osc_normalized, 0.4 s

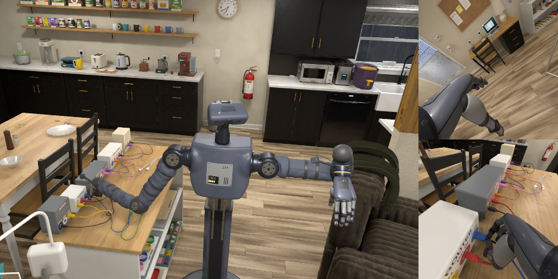R -110 -785 30, 9 -48 -87, -100 -1 -9, 0, tips 15 38 105, 19 53 108, 7 45 63, -10 43 56, -22 42 51. L 410 457 471, 0 0 -100, -100 0 0, 96, tips 15 12 123, 21 -106 124, 4 -106 125, -13 -107 122, -28 -104 102. Base. Camera 1430 79 1198, -90 -9 -42, -11 99 4

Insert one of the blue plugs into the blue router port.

[-0.018, 0.097, -0.012, 0.000, 0.000, 0.000, 1.00, 0.000, 0.000, 0.000, 0.000, 0.000, 0.000, 0.000, 0.000, 0.000, 0.000, 0.000, 0.000, 0.000, 0.000, 0.000, 0.000, 0.000, 0.000, 0.000, 0.000, 0.000, -1.00, 0.000, 0.000, 0.000, 0.000, 0.000, 0.000, 0.000, 0.000, 0.000, 0.000, 0.000, 0.000, 0.000, 0.000, 0.000, 0.000, 0.000, 0.002]
